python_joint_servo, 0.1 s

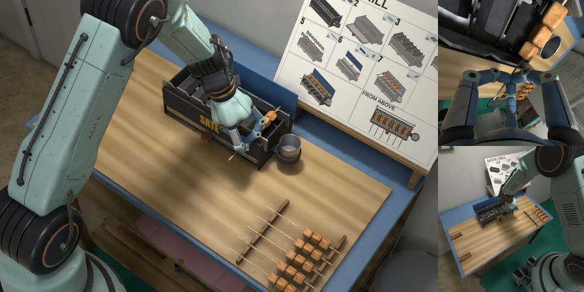R joints -2 34 107 -44 37 130, 478 -90 116, 5 -42 -91, -4 -91 42, 0, tips 0 -9 132, 6 4 132, -6 4 132. Torso joints 281. Base. Camera -260 -525 1242, 49 34 -80, 58 -82 0
arm.servo_j([-0.030, 0.601, 1.866, -0.768, 0.653, 2.271])
arm.gripper.move(0.000)
arm.move_thumb(0.000, -0.009, 0.132)
arm.move_index(0.006, 0.004, 0.132)
arm.move_middle(-0.006, 0.004, 0.132)
torso.move(0.281)
base.move(0.000, 0.000, 0.000)

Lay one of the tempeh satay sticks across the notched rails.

arm.move_thumb(0.000, -0.011, 0.132)
arm.move_index(0.007, 0.005, 0.131)
arm.move_middle(-0.008, 0.005, 0.132)
